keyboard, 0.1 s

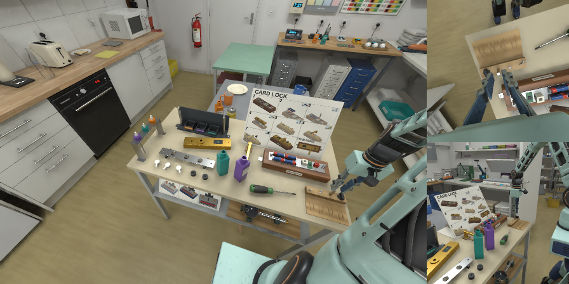R 502 587 301, -1 100 0, -95 0 30, 24. Base. Camera 681, 0 73 68, 100 0 0

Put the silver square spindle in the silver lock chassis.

> f4
